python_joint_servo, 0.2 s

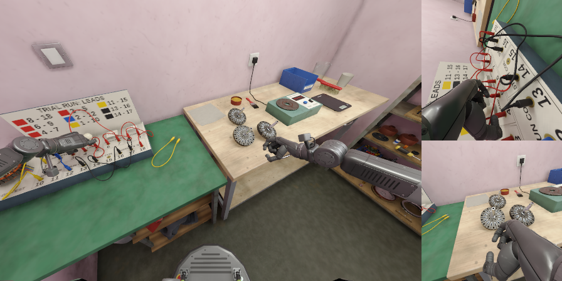R joints 60 74 -78 111 81 -23 51, 460 -229 990, 2 67 -74, 100 -3 0, 12, tips 17 28 106, 18 66 108, 6 43 74, -10 40 66, -22 39 60. L joints 48 75 -60 66 115 -29 -92, 529 616 951, 46 44 -77, -68 73 1, 26, tips 17 -20 106, 16 -78 108, 7 -43 74, -10 -40 66, -21 -39 60. Torso joints 365. Base. Head 0 45. Camera 75 1 1459, 70 0 -71, 0 -100 0
right.servo_j([1.050, 1.297, -1.361, 1.944, 1.409, -0.405, 0.889])
right.gripper.move(0.012)
right.move_thumb(0.017, 0.028, 0.106)
right.move_index(0.018, 0.066, 0.108)
right.move_middle(0.006, 0.043, 0.074)
right.move_ring(-0.010, 0.040, 0.066)
right.move_little(-0.022, 0.039, 0.060)
left.servo_j([0.845, 1.315, -1.049, 1.152, 2.013, -0.505, -1.610])
left.gripper.move(0.026)
left.move_thumb(0.017, -0.020, 0.106)
left.move_index(0.016, -0.078, 0.108)
left.move_middle(0.007, -0.043, 0.074)
left.move_ring(-0.010, -0.040, 0.066)
left.move_little(-0.021, -0.039, 0.060)
torso.move(0.365)
base.move(0.000, 0.000, 0.000)
head.move(-0.001, 0.784)

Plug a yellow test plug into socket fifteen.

right.servo_j([1.050, 1.297, -1.361, 1.944, 1.410, -0.405, 0.888])
right.move_index(0.017, 0.066, 0.108)
right.move_middle(0.005, 0.043, 0.074)
right.move_ring(-0.010, 0.040, 0.067)
right.move_little(-0.021, 0.039, 0.059)
left.servo_j([1.032, 1.333, -1.144, 1.227, 1.736, -0.719, -1.131])
left.gripper.move(0.028)
left.move_thumb(0.016, -0.016, 0.107)
left.move_index(0.015, -0.078, 0.108)
base.move(0.000, 0.000, 0.001)
head.move(-0.002, 0.784)
